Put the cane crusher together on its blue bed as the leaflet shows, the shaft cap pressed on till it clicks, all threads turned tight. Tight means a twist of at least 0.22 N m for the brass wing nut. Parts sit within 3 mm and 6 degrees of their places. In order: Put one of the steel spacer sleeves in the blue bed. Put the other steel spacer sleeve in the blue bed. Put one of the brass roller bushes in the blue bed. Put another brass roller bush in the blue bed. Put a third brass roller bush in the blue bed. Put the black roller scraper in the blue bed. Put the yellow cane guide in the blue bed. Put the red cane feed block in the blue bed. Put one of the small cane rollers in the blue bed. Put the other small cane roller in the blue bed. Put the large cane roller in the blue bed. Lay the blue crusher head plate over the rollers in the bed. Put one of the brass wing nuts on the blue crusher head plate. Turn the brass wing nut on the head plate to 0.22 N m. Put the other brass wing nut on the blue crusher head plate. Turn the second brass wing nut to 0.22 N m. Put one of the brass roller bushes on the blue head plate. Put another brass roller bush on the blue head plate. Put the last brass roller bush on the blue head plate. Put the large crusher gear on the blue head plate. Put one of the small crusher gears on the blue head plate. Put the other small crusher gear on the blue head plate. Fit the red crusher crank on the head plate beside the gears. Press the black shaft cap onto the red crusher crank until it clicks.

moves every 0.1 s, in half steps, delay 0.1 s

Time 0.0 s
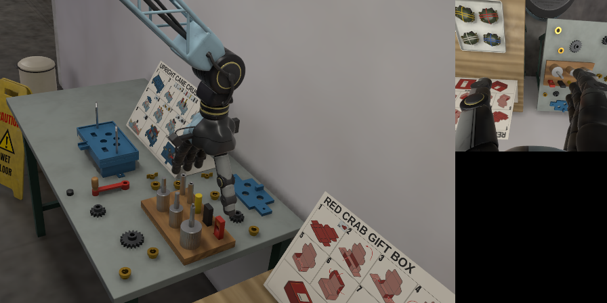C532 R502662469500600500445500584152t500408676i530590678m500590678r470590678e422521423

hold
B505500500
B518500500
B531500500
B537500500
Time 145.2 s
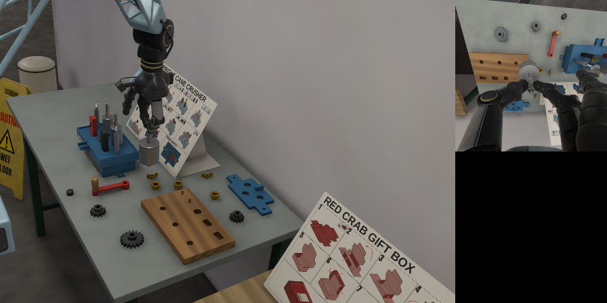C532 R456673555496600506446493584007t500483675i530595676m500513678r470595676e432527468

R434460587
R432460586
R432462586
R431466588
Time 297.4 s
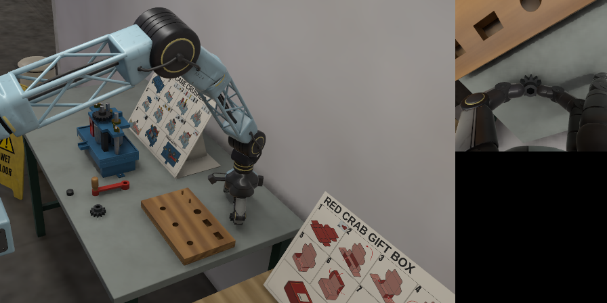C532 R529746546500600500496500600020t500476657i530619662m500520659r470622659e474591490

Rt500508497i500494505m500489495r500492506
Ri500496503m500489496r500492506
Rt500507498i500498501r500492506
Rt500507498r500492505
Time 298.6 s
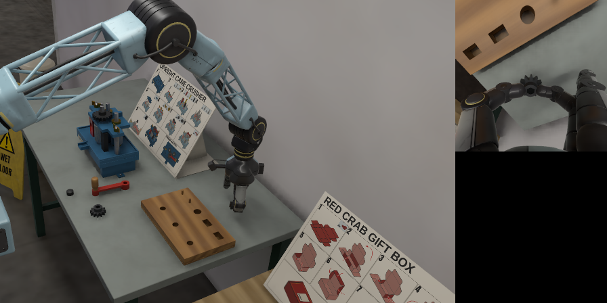C532 R528732547500600500497500600018t500478657i530602674m500519659r470600675e471582489

R458396530499516502500
R450402536499518502500
R442412543499522502500r500498500
R433420547499524502500
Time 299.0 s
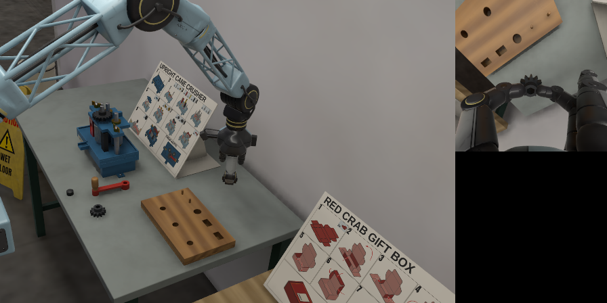C532 R519711554500600500508500600018t500478657i530603673m500519659r470600674e462566489

R427428553499526502500r500497501
R422434558500528500500r500496502
R420442558500528500500
R415450558499530502500
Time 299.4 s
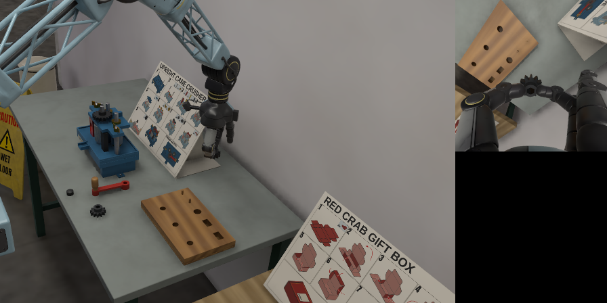C532 R504697564500600501528499596018t500478657i530603673m500519659r470596676e449555494

R413456562499530502500
R412460564499532502500
R410466564499532502500
R410470564500532500500
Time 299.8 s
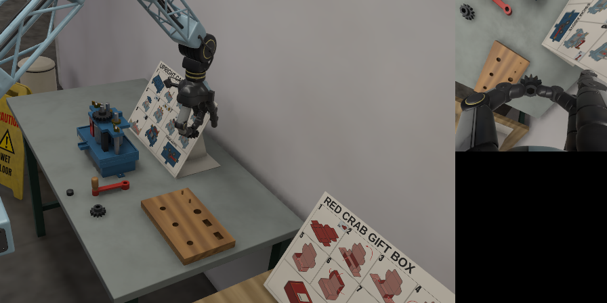C532 R485688577499600500548500588018t500478657i530603673m500519659r470594677e436549500

R410474564500532500500
R407478565500532500500
R409482566500532500500
R408486568500532500500
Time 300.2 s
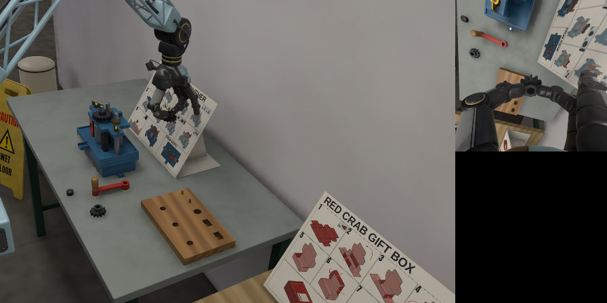C532 R467683590500600500567500574018t500478657i530603673m500519659r470594677e423546507

R408490568500532500500
R406494567499532502500
R406498567500532500500
R408502568500532500500
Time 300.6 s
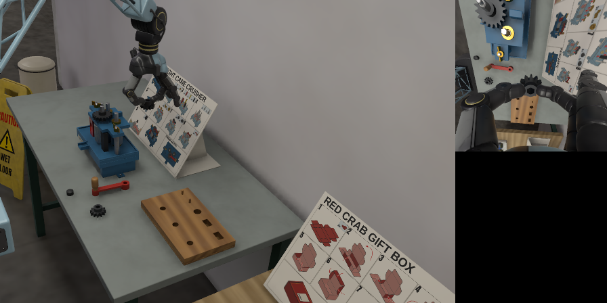C532 R448682604499600499583501556018t500478657i530603673m500519659r470594677e410548515

R406506567500534500500
R407512565502534501500
R407518565502532501500
R411522563502530501500
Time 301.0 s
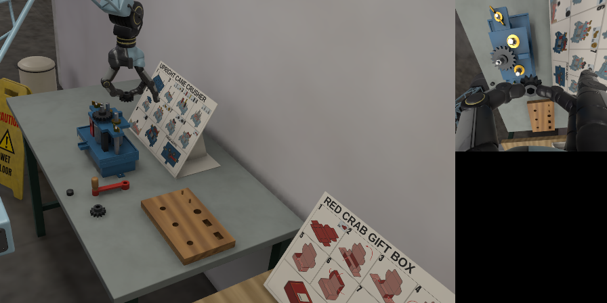C532 R428684618499600500594501534018t500478657i530603673m500519659r470594677e398553523

R422530555500528500500
R436536545501524498500
R458536530501514498500
R475532516502508501500
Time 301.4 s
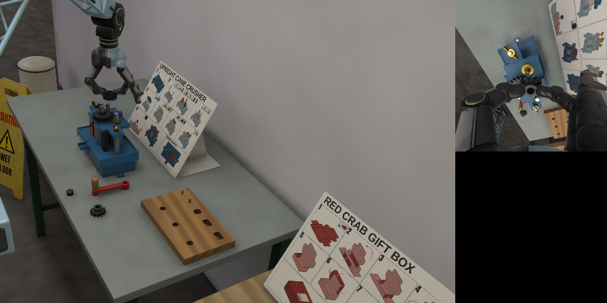C532 R413690628500600499599500516018t500478657i530603673m500519659r470594677e388561531

R493518505
hold
hold
hold
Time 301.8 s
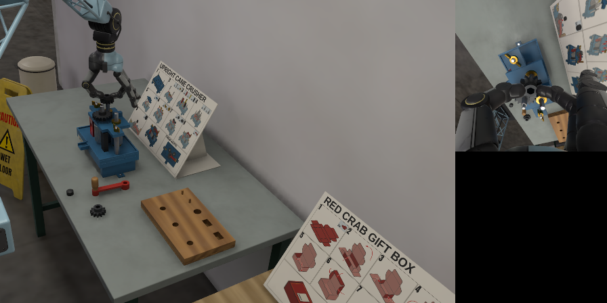C532 R411694630499600500599501514018t500478657i530603673m500519659r470594677e387564534

R500498500
hold
R500500500
R503502499
R503506499
R501508498
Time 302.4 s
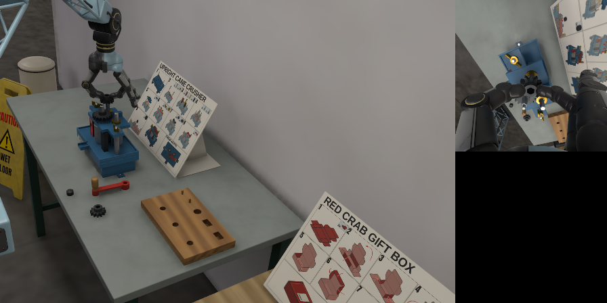C532 R411694630499600500599501514018t500478657i530603673m500519659r470594677e387564534

R500510500
R500508500
R500510500500502500500
R500510500
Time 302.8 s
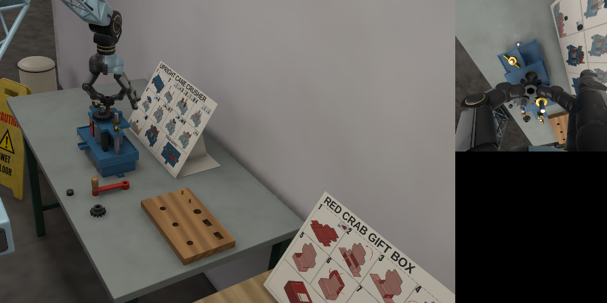C532 R411696630499600500599501514018t500478657i530603673m500519659r470594677e387566534

R500510500
R501510498
R501510498
R500512500
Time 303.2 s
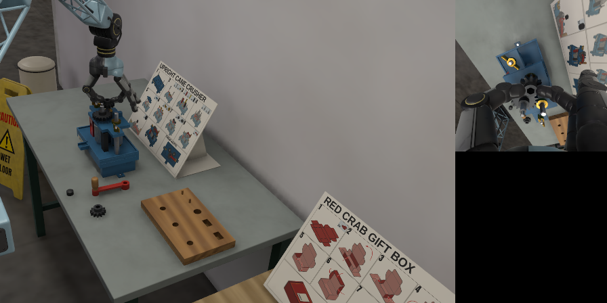C532 R411699630499600500599501513018t500478657i530603673m500519659r470594677e387567535

R498512499
R499510497
R501508498
R500510500
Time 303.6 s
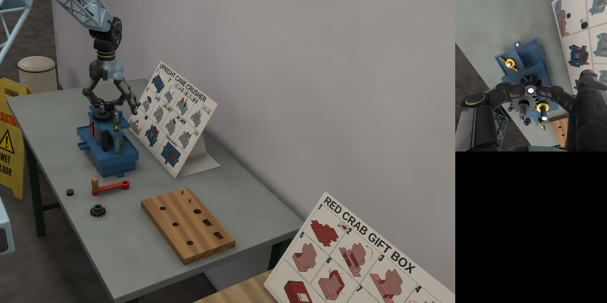C532 R411701630499600500599501513018t500478657i530603673m500519659r470594677e387568536

R500508500
hold
hold
hold
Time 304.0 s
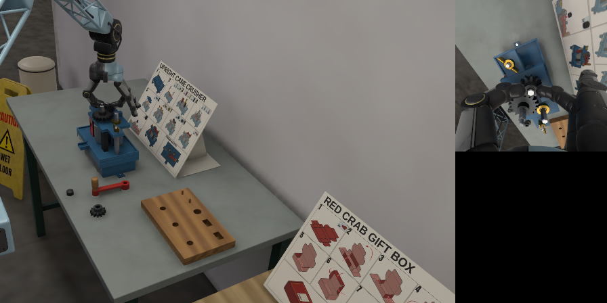C532 R411703630499600500599501513018t500478657i530603673m500519659r470594677e388569536

Rt500506498i500504498m500491496
Rt500502499i500501499m500497498
Rt500499500i500499500m500500501
R500500500i500499501m500501500
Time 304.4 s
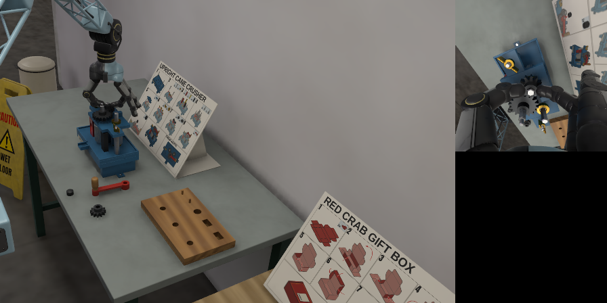C532 R411703630499600500599501513019t500477657i530604673m500519660r470594677e388569536

Rt500499500i500496502
R500500500t500499500i500497502m500501500
R500498500t500497500i500501500m500503500r500504498
R501494498t500492501i500510494m500508500r500513494
R501478498t500491500i500517489m500509500r500519489
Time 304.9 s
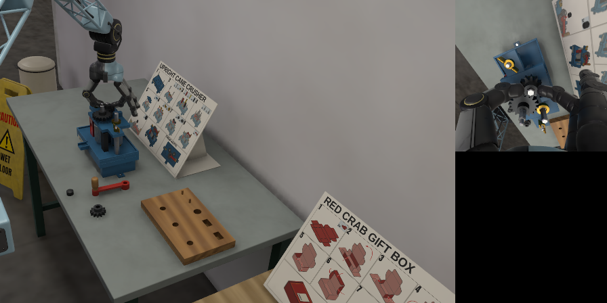C532 R411703630499600500599501513023t500475657i530602674m500521660r470595676e388569536

R500460496t500495500i500512492m500506500r500521486
R502434480500502500500i500514489r500517488
R504424456500506500500i500509492r500512491
R508442427500512500500r500507494
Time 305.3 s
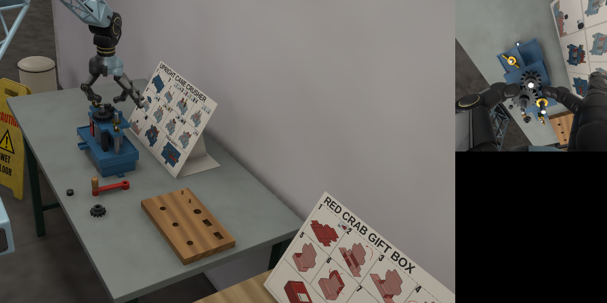C532 R412695628499600500599501513037t500468657i530616664m500529660r470617663e387564533

R510476403498514499500i500504496
R513510393498516499500r500503497
R512526392498516499500
R512538392499516502500i500501499
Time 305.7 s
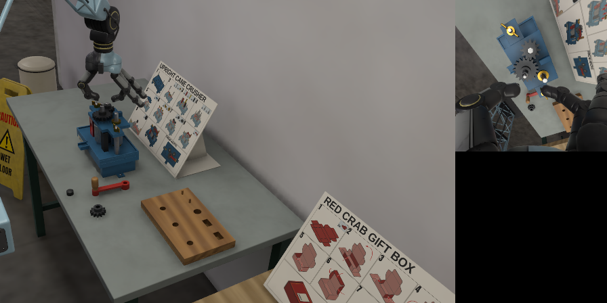C532 R414689611500600501600500504037t500469657i530623658m500529660r470620661e386549523

R511544397499516502500r500505496
R512550399498516499500
R511552401498516499500r500503497
R510554403498514499500r500500499
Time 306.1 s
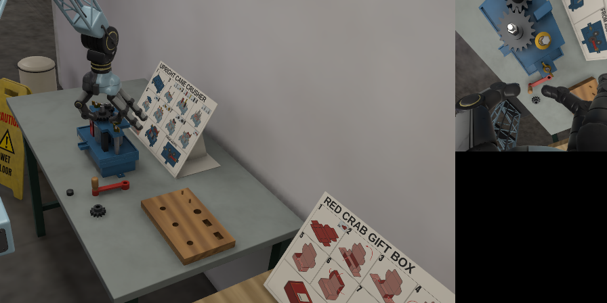C532 R416698589500600501600500492037t500469657i530624657m500529660r470624657e387542517

R514558405500514500500
R511562406500514500500
R510564407500514500500r500501500
R509566409498514499500
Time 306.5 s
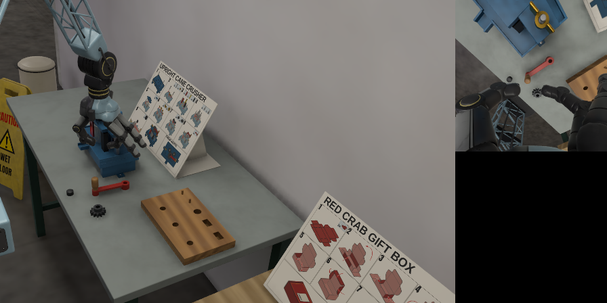C532 R418709570500600501598500482037t500469657i530624657m500529660r470624657e391542515

R510568412498514499500
R508572415500514500500
R510574419500512500500
R509572430500510500500
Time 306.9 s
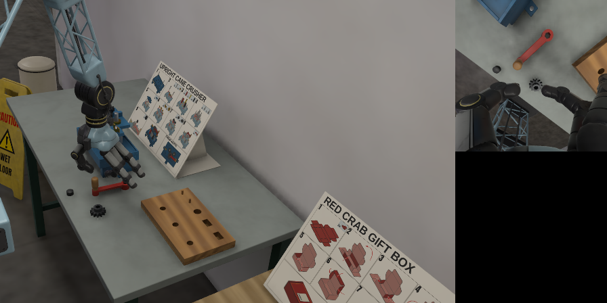C532 R420724552500600500596500472037t500469657i530624657m500529660r470625657e398546517

R508566445500508500500
R503552465500506500500
R503538479
R500520491
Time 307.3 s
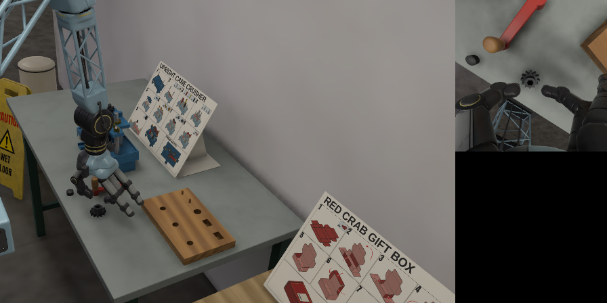C532 R422737540500600500594500466037t500469657i530624657m500529660r470625657e409554521

R499508497
R500500500
hold
R500500500500504500500t500502500m500498500
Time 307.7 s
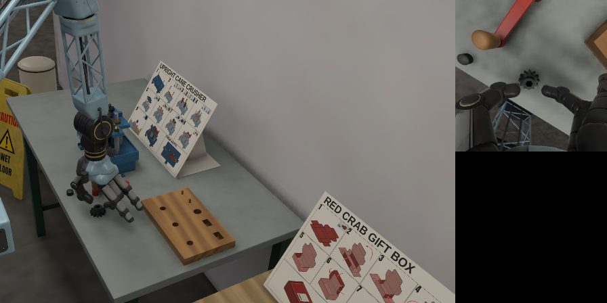C532 R422740539500600500594500466037t500469657i530624657m500529660r470625657e411556522

R500500500500516500500i500500501m500498499
R499502502499528502500t500504499i500496504m500493498r500497503
R497506501499534502500t500499500i500500501m500499500r500499500
R497510501500536500500t500502499i500498502m500496499r500499501
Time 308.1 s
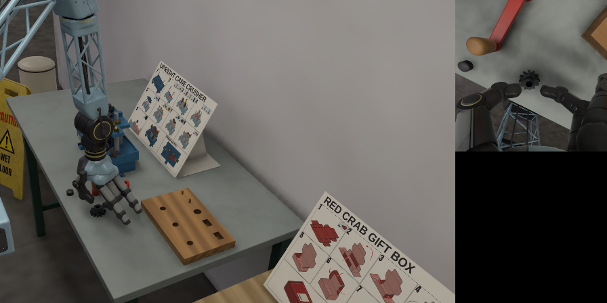C532 R422740539500600500589500454031t500471657i530623658m500525659r470624658e410557522

R497512501500536500500t500500501i500502498m500502501r500502498
R498514504500536500500
R499518502500536500500
R500520500501534498500i500503497r500502498
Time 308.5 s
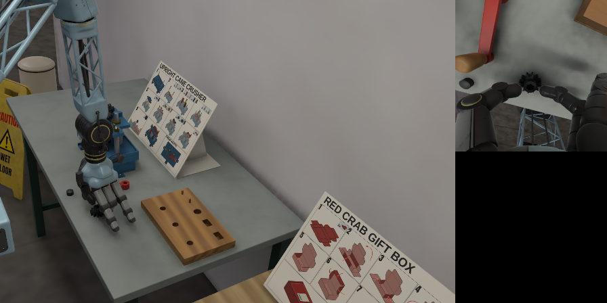C532 R421743540500600499574500432032t500471658i530622659m500526660r470623659e410559524

R500514500501522498500
hold
hold
hold
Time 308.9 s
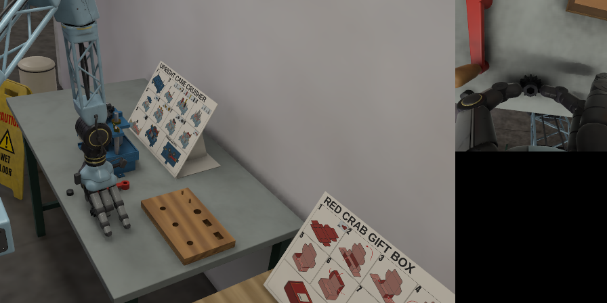C532 R421745540500600500564500423032t500471658i530622659m500526660r470623659e410561526

R501500498502498501500t500504500i500503497m500497500r500502498
R501502498t500507500m500494500
Rt500510500m500490500
Rt500500499i500503497m500499500
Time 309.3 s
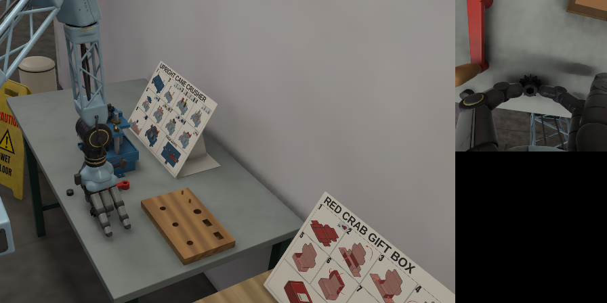C532 R421745540500600501565500424025t500475658i530622660m500523659r470622659e412561525

Rt500501499i500500499m500496498r500500499
Rt500503497i500497503m500492495r500496503
Rt500505497i500494505m500490495r500493506
Rt500508497i500493505m500489495r500493505
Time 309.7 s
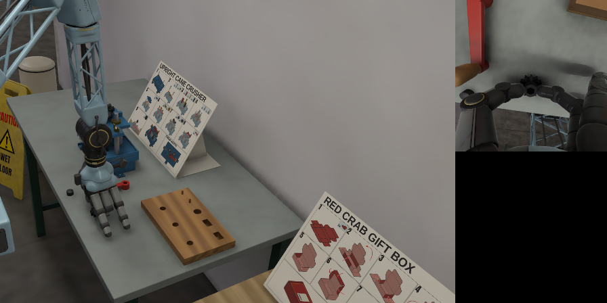C532 R421746540500600501565500424020t500477657i530618663m500519658r470616664e412561525

Ri500493505m500490496r500495504
Rt500508498i500494504m500490496r500496503
Ri500493504m500489496r500494504
Ri500493504r500497502
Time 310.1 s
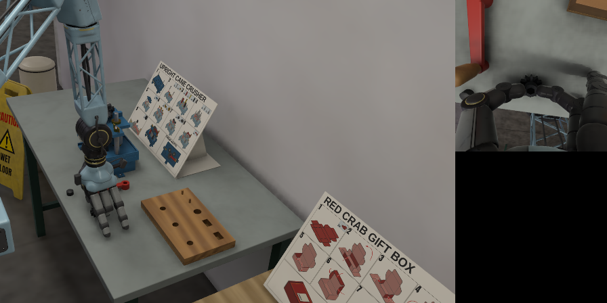C532 R421746540500600501565500424018t500478657i530610668m500519658r470611669e412562525

R500498500i500493504
R500486500i500493504m500488495r500499501
R500468504500498500500i500493504
R500440516500490500500
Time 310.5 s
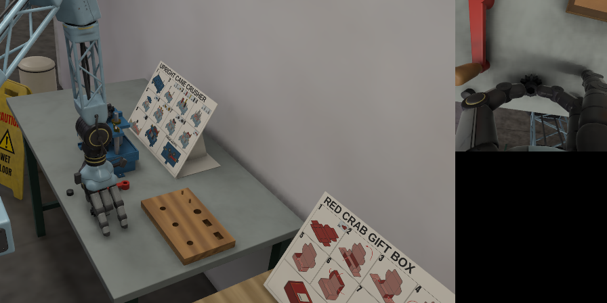C532 R422744540500600500565500424018t500478657i530602673m500519659r470607671e412561525

R500416532499482502500r500501500
R501404551499472502500
R502404567500464500500
R502410579498458499500
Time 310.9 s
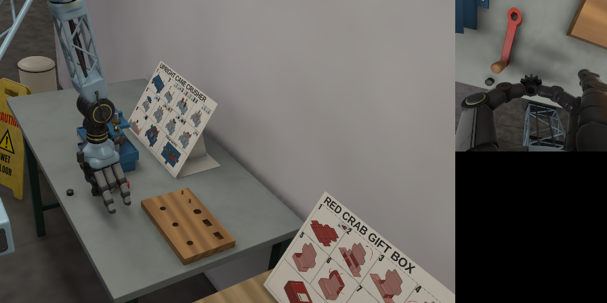C532 R422727547499600501575501434018t500478657i530598675m500519659r470607671e401549520

R501416585498456499500e454468479
R501422590498454499500
R502426592500452500500
R501430597500448500500
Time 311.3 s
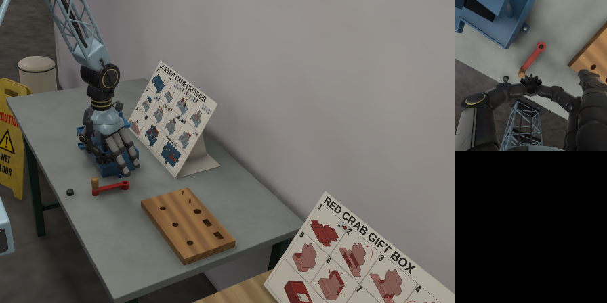C532 R422710565500600500592500461018t500478657i530598675m500519659r470607671e391542515

R502434599500448500500
R503438602500446500500
R502442604500444500500
R502450608502444501500
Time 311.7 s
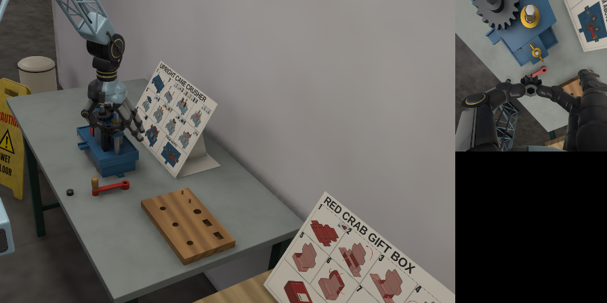C532 R422697586500600499600500499018t500478657i530598675m500519659r470607671e390541515

R502460608502444501500
R502478599500446500500
R501496585500454500500
R500516557502470501500
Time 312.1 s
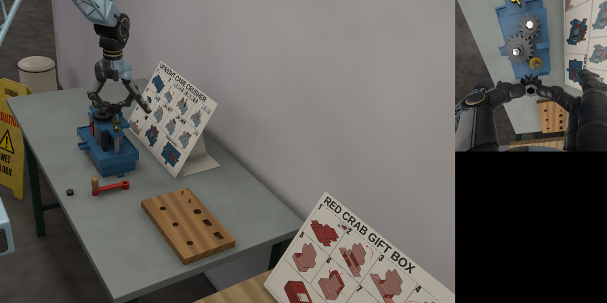C532 R422690607500600499593500537018t500478657i530598675m500519659r470607671e394547520

R500526530502484501500
R500520509
hold
hold
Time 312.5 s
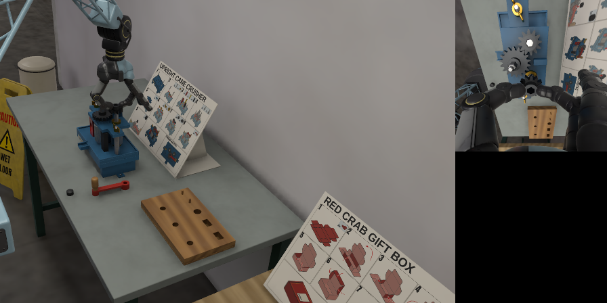C532 R422694613499600499588501547018t500478657i530598675m500519659r470607671e396554525

hold
hold
hold
R501498498
R502500496501502498500
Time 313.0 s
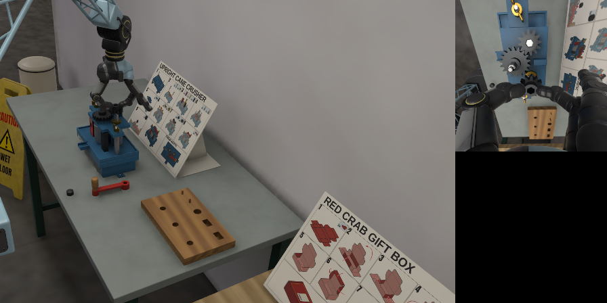C532 R422694613499600499588501547018t500478657i530598675m500519659r470607671e396554525

R500502496
R499506497
R500508500
R500512500
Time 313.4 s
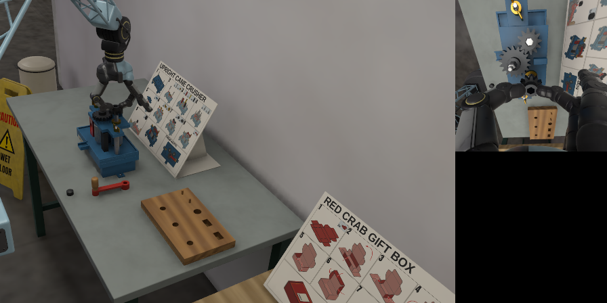C532 R422695612500600500589500546018t500478657i530598675m500519659r470607671e396554525

R500512500
R498510499
R500508500
R501510498
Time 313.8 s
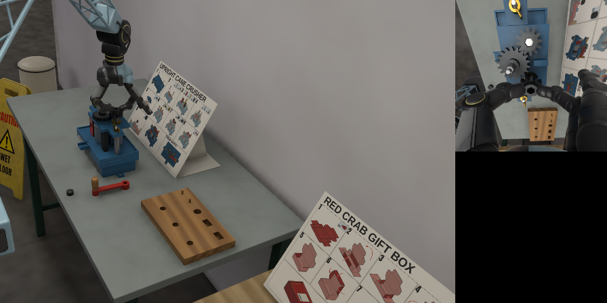C532 R422698613500600500589500546018t500478657i530598675m500519659r470607671e396555526

R501510498
R500510500
R500510500
R500512500
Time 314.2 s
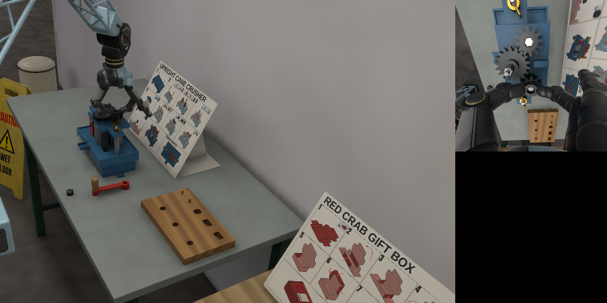C532 R422700613500600500589500546018t500478657i530598675m500519659r470607671e396557527

R501512498
R501510498
R501508498
hold
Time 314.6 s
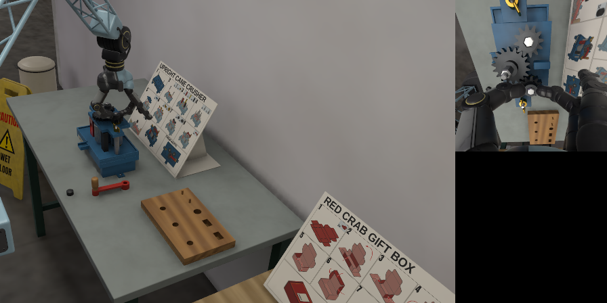C532 R422702612500600500589500546018t500478657i530598675m500519659r470607671e397558528

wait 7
Rt500504498m500493496
R500498500t500501500m500498500r500501500
Rt500499500m500501500
R500500500
Rt500499499r500501500
